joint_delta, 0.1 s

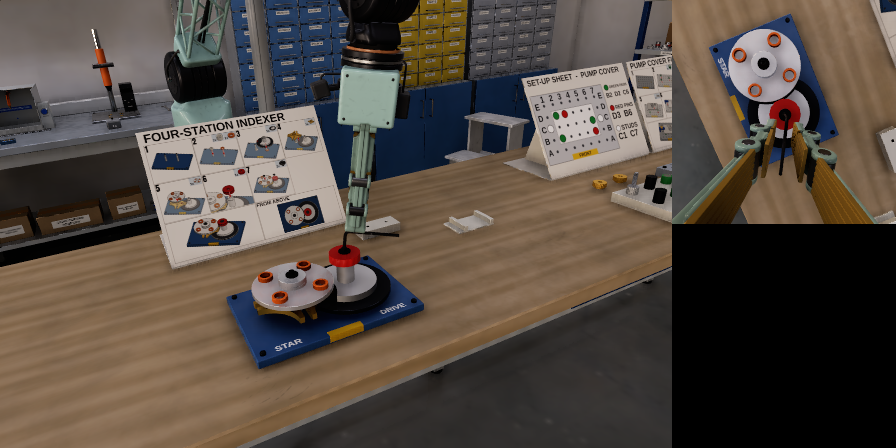R joints -11 40 93 -7 52 -46, 820 116 170, -7 -11 -99, -87 48 1, 24. Torso joints 100. Camera 1469 -189 494, -84 34 -43, 41 91 -6

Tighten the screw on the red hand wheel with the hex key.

R498500501496498505500
